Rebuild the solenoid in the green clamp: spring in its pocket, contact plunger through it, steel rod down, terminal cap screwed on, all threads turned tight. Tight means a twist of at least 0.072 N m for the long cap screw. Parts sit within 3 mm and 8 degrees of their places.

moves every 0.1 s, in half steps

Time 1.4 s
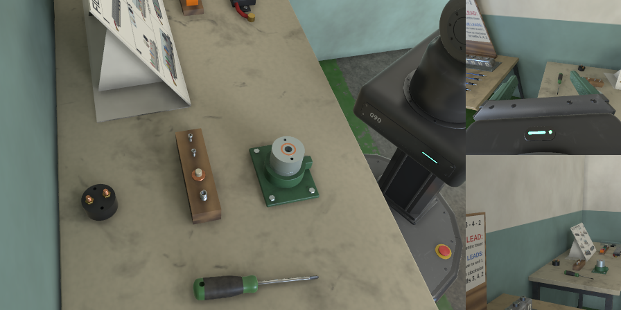C555 R592607311410524463459487590110e625516376

R498500501500500500460
R489504506499502498460
R476512511499504496460
R453522518500508493500
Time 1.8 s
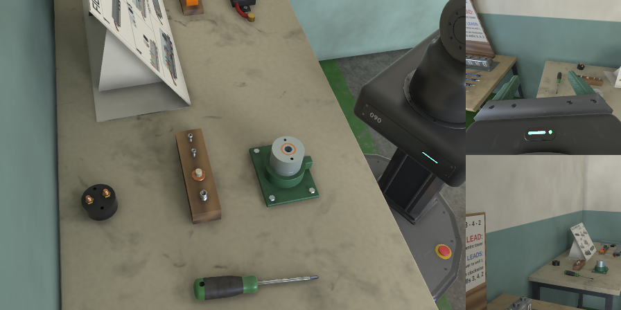C555 R589608312410526465461488591091e625516376

R434534526500512490460
R419542532499514488460
R413546534499516488468
R411548536497516487500
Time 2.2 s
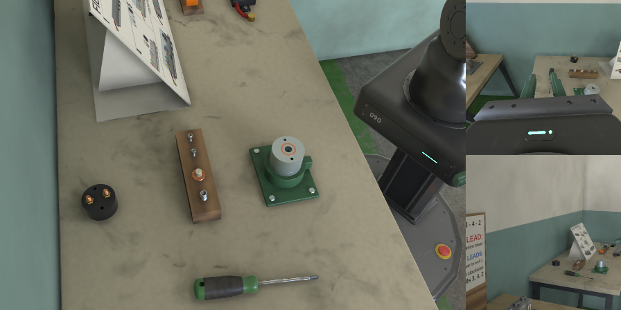C555 R573616318409532473469491595030e619516372

R411548536497516487500
R412546537499516486500
R414546536499516486500
R414548536497516487500
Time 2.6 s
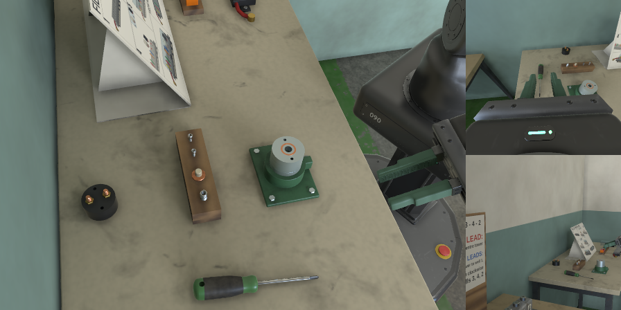C555 R552628327411542485482496598030e607518366

R413548534497516487500
R414546536500516487500
R414546536500516487500
R414546536497516487500
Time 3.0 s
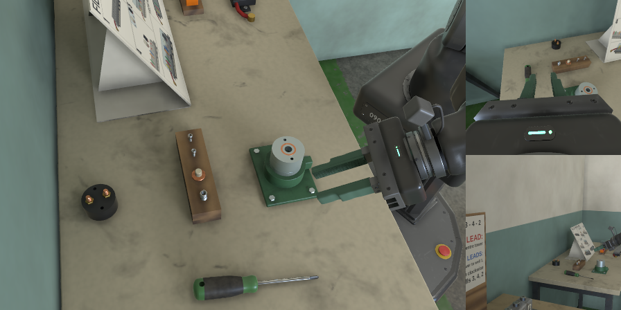C555 R535638334413550495492498600030e591522361

R414546536497516487500
R416546535497516487500
R416546535497516487500
R420544534499516488500
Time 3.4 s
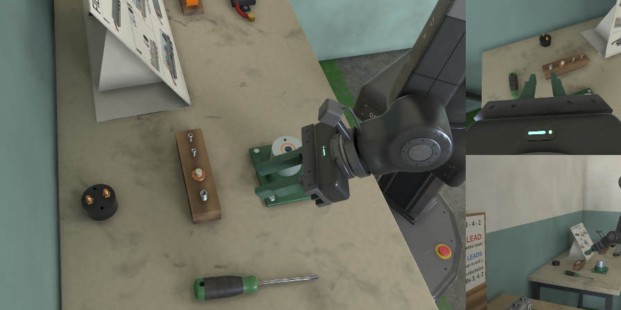C555 R513650343420559505507500600030e573527362

R426544532499514488500
R438540525500512490500
R450536521498510491500
R467528513498508494500
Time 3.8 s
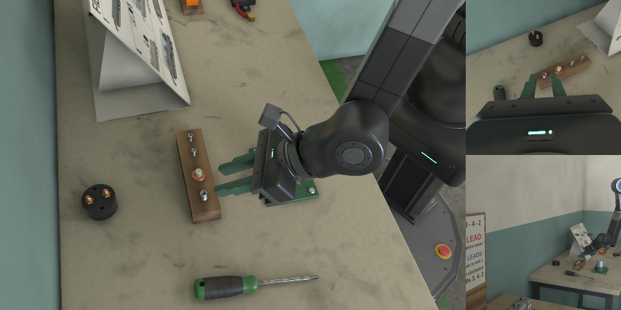C555 R500659348425565512515500599030e560533363

R479520509
R490512503500502500500
hold
hold
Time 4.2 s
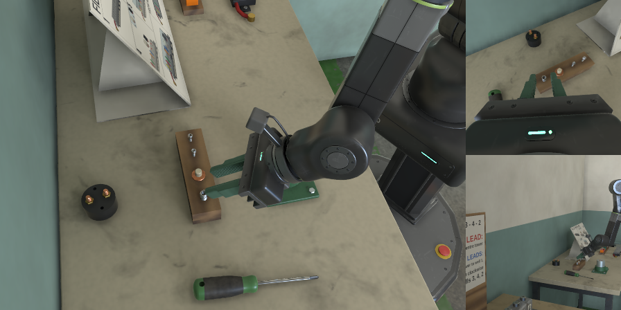C555 R498661348426566513517500599030e556536362

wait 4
R504498502
hold
hold
hold
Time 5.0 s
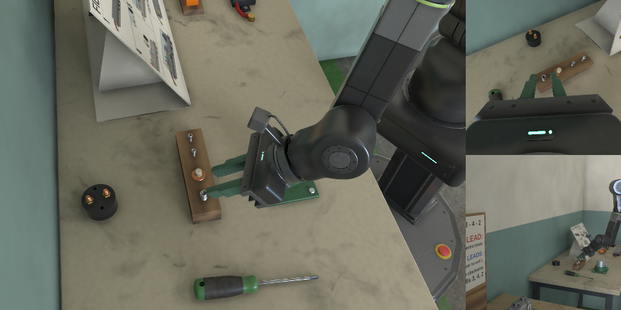C555 R498661348426566513517500599030e556536362

R494510502
R487522503
R482530503
R482528503
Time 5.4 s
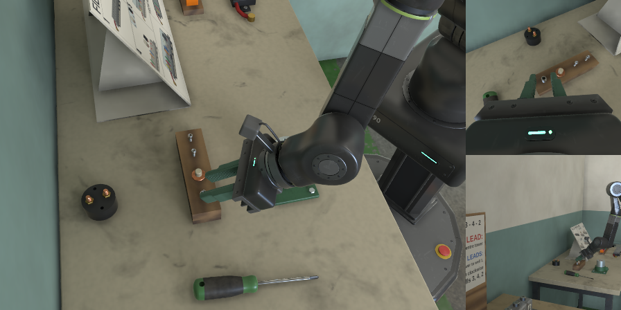C555 R495666349426566513517500599030e552539361

R484524502
R490518503
R494508502
hold
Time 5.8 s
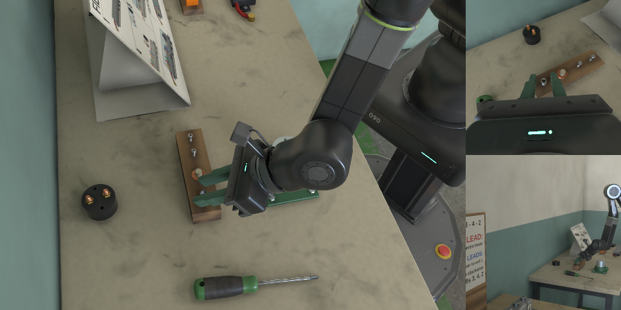C555 R493670349426566513517500599030e547543361

hold
R503498500500500500470
hold
hold
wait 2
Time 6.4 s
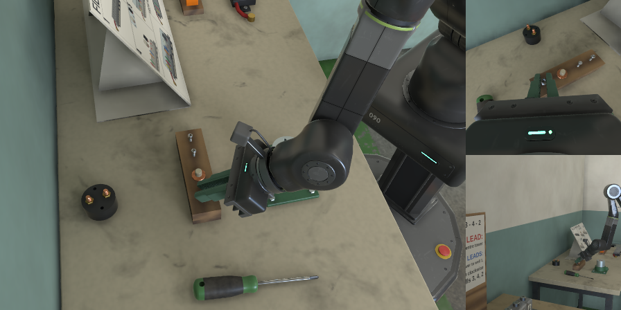C555 R493669349426566513517500599011e547543361

hold
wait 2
R501488502
R501474502
R505464504499500498500
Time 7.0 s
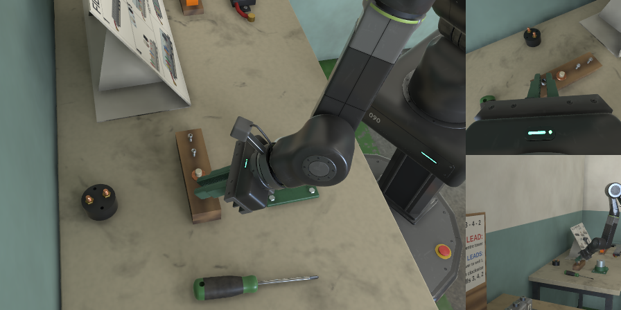C555 R493666349426566513517500599011e549541362

R509460505499500496500
R525460513500502493500
R543462523500502493500
R561470534498502491500
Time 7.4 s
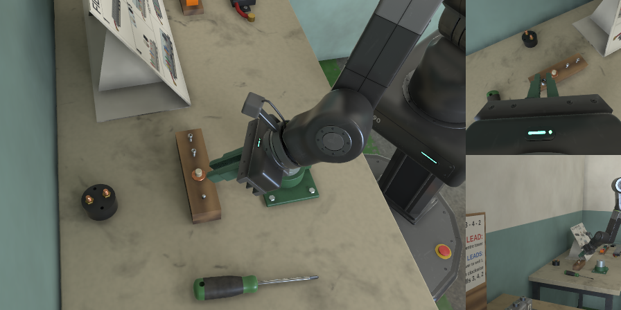C555 R500658353429570513518500598011e558532367

R576480543499502488500
R584486547499502488500
R585488548497502487500
R580490545499502488500
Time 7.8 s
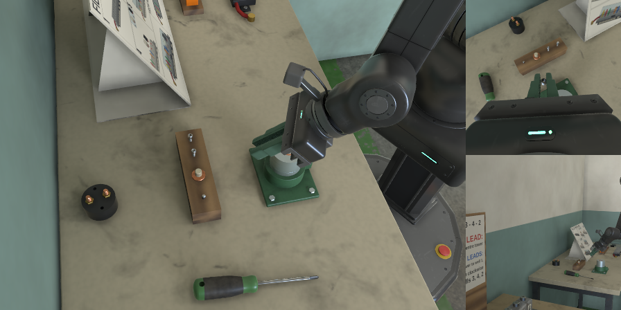C555 R518655362436576512519500598011e569524375

R570496539499502488500
R557504532498500491500
R544510524500500493500
R525514513
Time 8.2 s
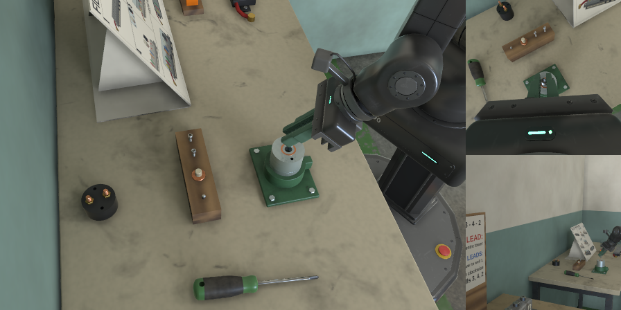C555 R529656368441580512519500598011e574521379

R509514505
hold
hold
hold
R500500500
